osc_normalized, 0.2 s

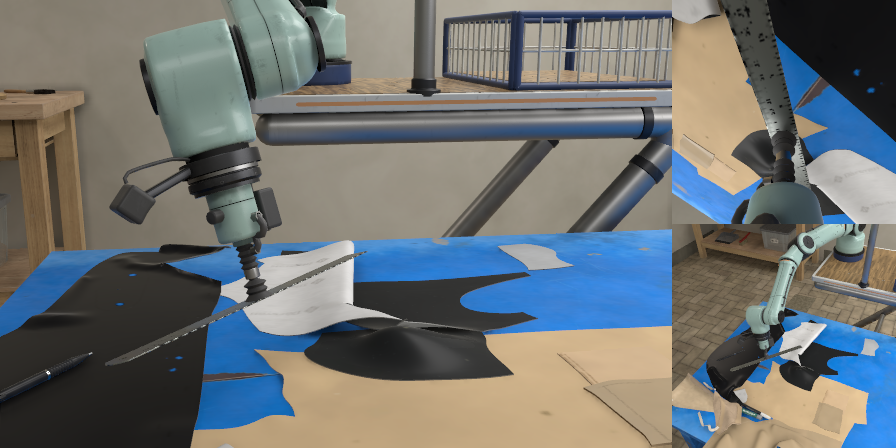R 362 726 72, -24 20 -95, 73 -60 -31, 0. Camera 366 1356 290, -11 -97 -24, -99 11 -1

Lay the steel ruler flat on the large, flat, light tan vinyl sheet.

[-0.141, 0.102, 0.000, 0.065, 0.078, -0.198, 1.00]
